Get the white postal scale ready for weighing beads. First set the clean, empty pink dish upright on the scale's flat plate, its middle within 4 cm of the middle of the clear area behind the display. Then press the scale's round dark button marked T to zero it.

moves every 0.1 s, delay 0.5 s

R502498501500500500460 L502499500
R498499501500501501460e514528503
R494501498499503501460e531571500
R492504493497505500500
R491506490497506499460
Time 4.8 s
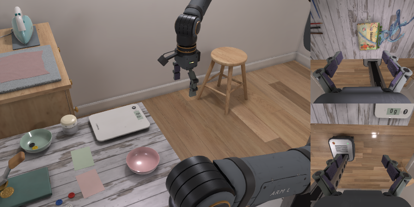C537 R526643464500600500462500592106e568552525 L511630304500600500462500592106e586588334

R482512484495509499460
R471518476493513499460
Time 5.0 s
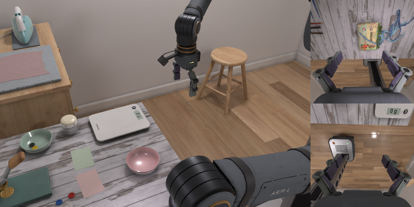C537 R525643464500600500462500592106e569553525 L511630304500600500462500592106e586588334

R463525469491516499472
R460528465490518499500
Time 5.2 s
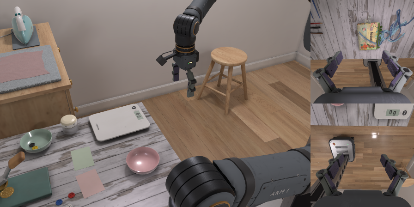C537 R524644463500600498464502593089e575568525 L511630304500600500462500592106e586588334

R460531465490518499500
R461532467490518500500
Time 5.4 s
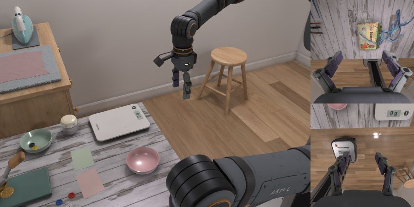C537 R521645462501600496468504595061e579582520 L511630304500600500462500592106e586588334

R462535469491517500500
R464536472492516500500
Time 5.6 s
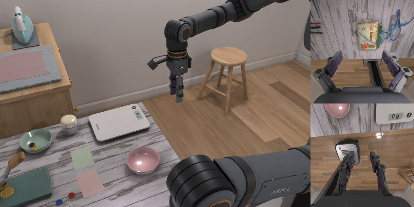C537 R513651456501599489479511597033e580597510 L511630304500600500462500592106e586588334

R470534476493513500500
R477529481494511501500
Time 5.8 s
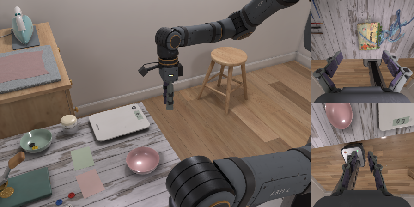C537 R508655451501599484487516598033e579606498 L511630304500600500462500592106e586588334

R485521488496507501500
R491513493498505501500
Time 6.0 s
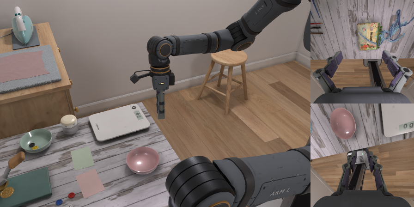C537 R501661446500598479497521598033e576610490 L511630304500600500462500592106e586588334

hold
hold
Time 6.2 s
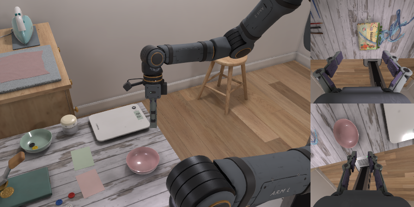C537 R495667442499597474506526597033e573612482 L511630304500600500462500592106e586588334

hold
hold
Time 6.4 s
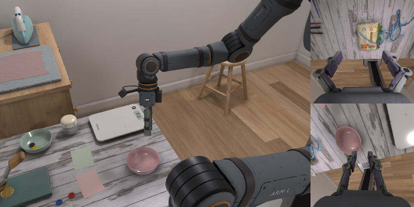C537 R492671439498596472510529595033e571612478 L511631304500600500462500592106e586588334

hold
hold
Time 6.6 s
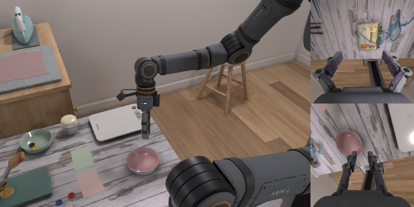C537 R490673438497596471512529595033e571612477 L511630304500600500462500592106e586588334

R502498500
hold
hold
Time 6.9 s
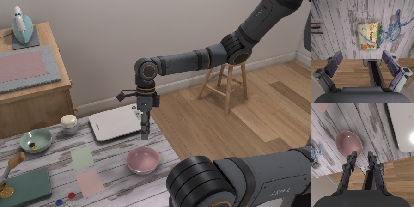C537 R490673438496596471512529595033e571612477 L511630304500600500462500592106e586588334

hold
R501506498
R501513495
R500522492
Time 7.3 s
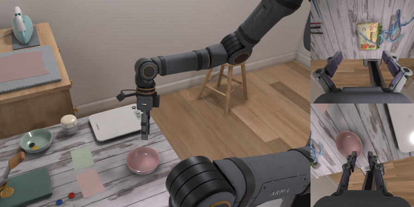C537 R490673438496596471512529595033e571612477 L511630304500600500462500592106e586588334

R500525491
R500525492
R501522493
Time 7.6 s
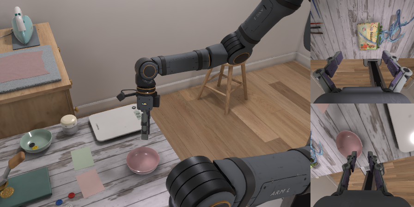C537 R491673438496596471512529595033e571612477 L511630304500600500462500592106e586588334

R500515495
R501509497
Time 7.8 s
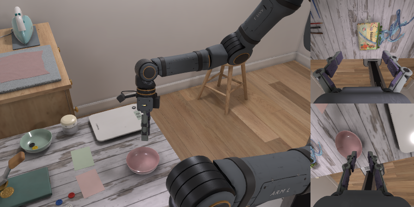C537 R490676437497596471512529595033e571613475 L511630304500600500462500592106e586588334

R501504499
hold
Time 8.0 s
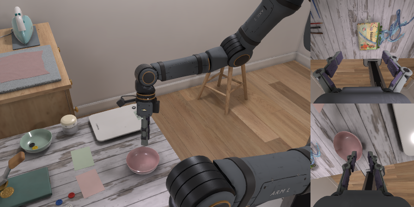C537 R490682436497596471512529595033e570613472 L511630304500600500462500592106e586588334

hold
hold
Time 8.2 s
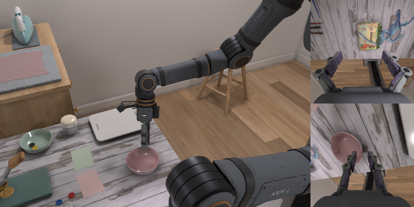C537 R490684435497596471512529595033e570613470 L511630304500600500462500592106e586588334

R501499500499500500467
hold
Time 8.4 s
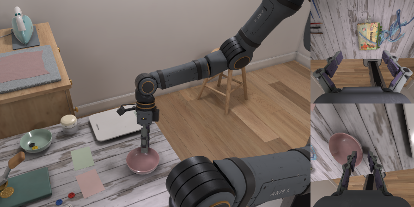C537 R490686434497596471512529595033e569613470 L511630304500600500462500592106e586588334

hold
hold
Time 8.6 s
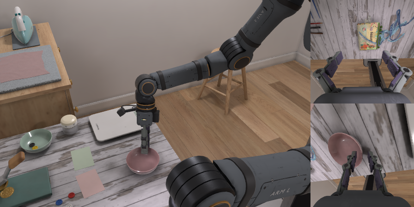C537 R490686434496596471512529595033e569613470 L511630304500600500462500592106e586588334

hold
hold
hold
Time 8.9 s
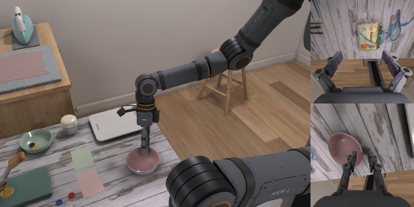C537 R490686434497595471512530595031e569613470 L511630304500600500462500592106e586588334

hold
R501497500
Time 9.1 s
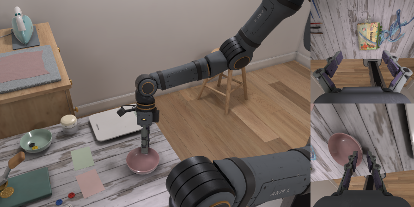C537 R490686434497595470512530595008e569613470 L511630304500600500462500592106e586588334

R501489502
R499479505500501501500
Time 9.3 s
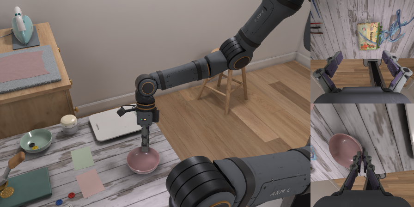C537 R490686434497595470512530595005e569613470 L511630304500600500462500592106e586588334

R494469515500505501500
R489466527500510500500
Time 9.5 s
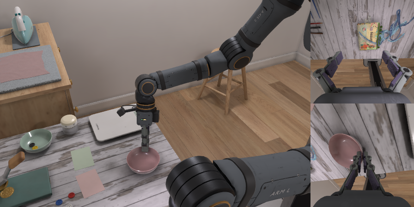C537 R490686434497595470512530595004e569613470 L511630304500600500462500592106e586588334

R483473539500516500500
R479484547500520500500
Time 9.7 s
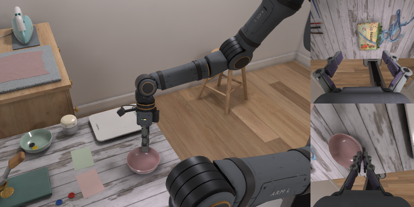C537 R490686434497596471512530595004e570613470 L511630304500600500462500592106e586588334

R477494551500523500500 L501499500
R477497552500524500500
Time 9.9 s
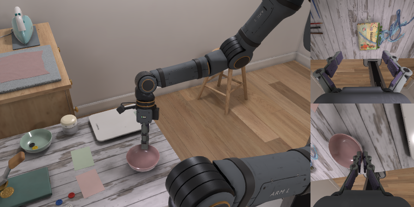C537 R489681436495596471514529595004e570613473 L511630304500600500462500592106e586588334

R477498552500524501500
R477498553500524501500
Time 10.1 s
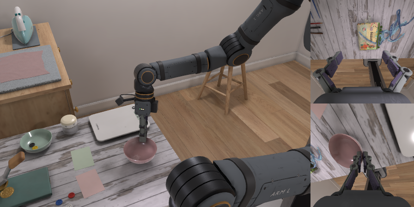C537 R487676442493596471521529593004e569611478 L511630304500600500462500592106e586588334

R477500554500524501500
R477503554500523501500
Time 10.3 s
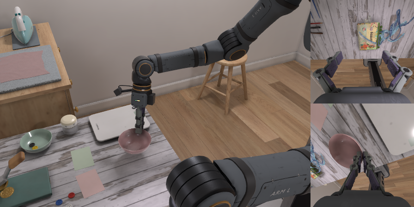C537 R482675453489596473536529588004e568609483 L511630304500600500462500592106e586588334

R480508546500519501500
R485512536500513501500
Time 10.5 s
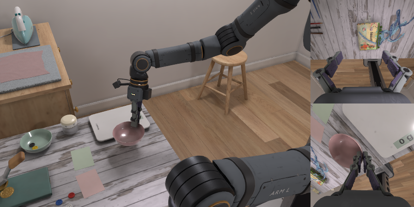C537 R479675459486596474546529584004e567607486 L511630304500600500462500592106e586588334

R491511522501507500500
R496508511
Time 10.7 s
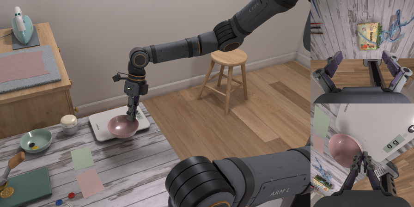C537 R475675468482595476557530577004e565604489 L511630304500600500462500592106e586588334

R500504503
R502501500500500501500
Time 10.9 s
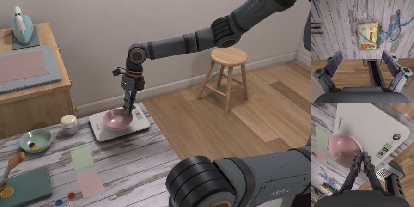C537 R471676477479595478566530569004e562602490 L511630304500600500462500592106e586588334

hold
R502498500
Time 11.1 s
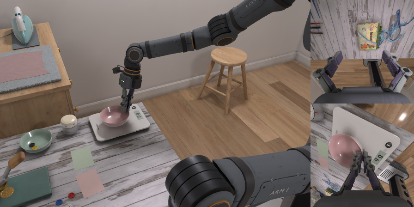C537 R469679483478595479570530565004e559600489 L511630304500600500462500592106e586588334

hold
hold
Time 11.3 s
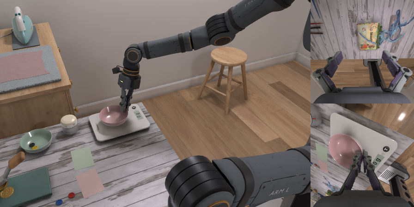C537 R468680483478596480571529565004e558600488 L511630304500600500462500592106e586588334

hold
hold
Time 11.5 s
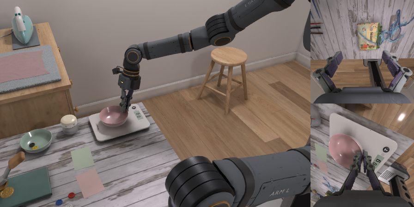C537 R468680483478595480570530564004e559600488 L511630304500600500462500592106e586588334

R502497499
hold
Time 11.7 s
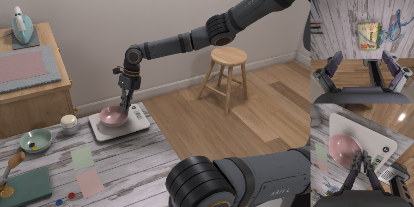C537 R468680484478595480570530564004e559600488 L511630304500600500462500592106e586588334

R502497499
hold
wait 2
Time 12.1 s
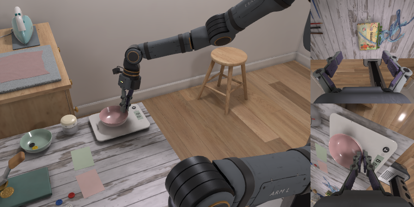C537 R468680483478595480570530564004e559600488 L511630304500600500462500592106e586588334

R501499499
R501500499
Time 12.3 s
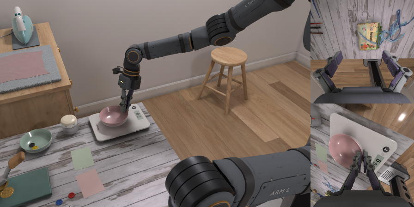C537 R468680483478595480570530564004e559600489 L511630304500600500462500592106e586588334

R501501499
R502502500
R502502500
R502503500
R502503499
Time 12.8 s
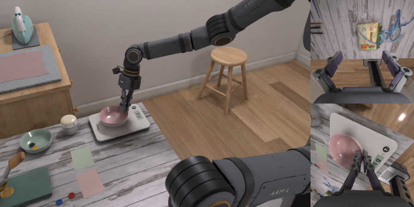C537 R468680483478595480570530564004e558600488 L511630304500600500462500592106e586588334

R502503499
R502498499
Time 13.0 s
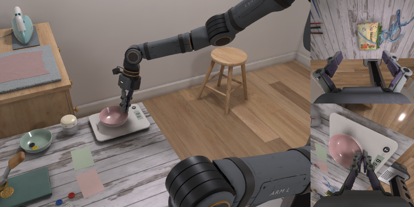C537 R468681483478595480570530564004e558600488 L511630304500600500462500592106e586588334

hold
hold
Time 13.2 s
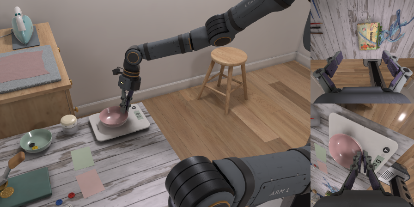C537 R468681483478595480570530564004e558600487 L511630304500600500462500592106e586588334

hold
hold
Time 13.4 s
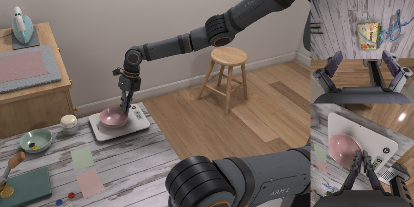C537 R468682483478595480570530564004e558600487 L511630304500600500462500592106e586588334

hold
R502498499500500500514
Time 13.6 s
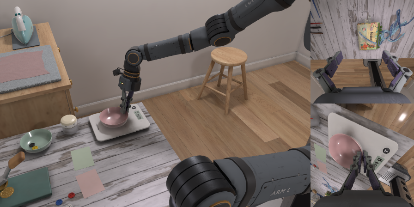C537 R468682483478595480570530564004e558600487 L511630304500600500462500592106e586588334

hold
hold
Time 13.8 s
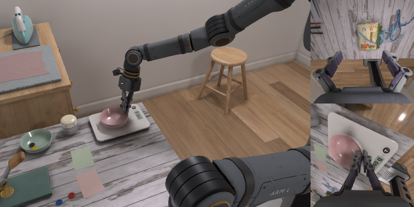C537 R468682483478595480570530564004e558600487 L511630304500600500462500592106e586588334

hold
hold
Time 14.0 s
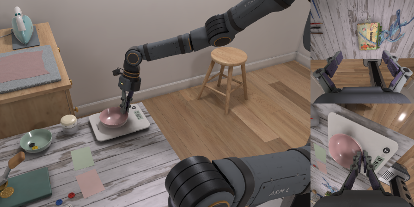C537 R468682483478595480570530564004e558600487 L511630304500600500462500592106e586588334

hold
R502497500
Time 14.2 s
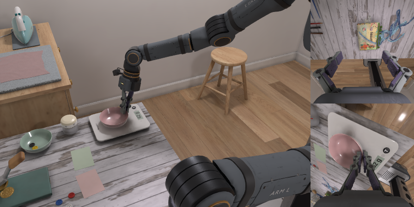C537 R468682483478595480570530564010e558600487 L511630304500600500462500592106e586588334

R503490502
R506481505
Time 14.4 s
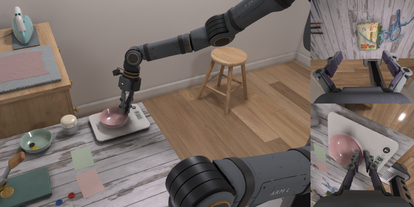C537 R468682483478595480570530564020e558600487 L511630304500600500462500592106e586588334

R511473512501500499500
R516473520503500498500
